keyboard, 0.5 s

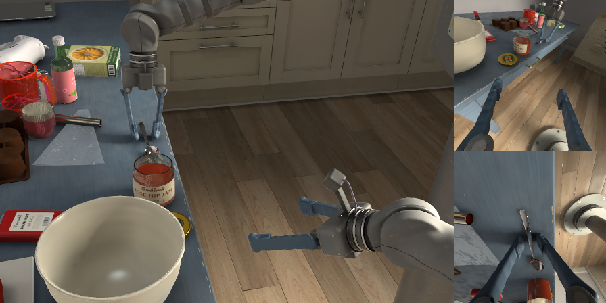R -167 676 1065, 1 97 -25, 97 5 24, 30. L 125 620 694, -63 50 60, 69 0 72, 124. Camera 694, 3 56 83, 100 -5 0

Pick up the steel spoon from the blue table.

R> s1 x30
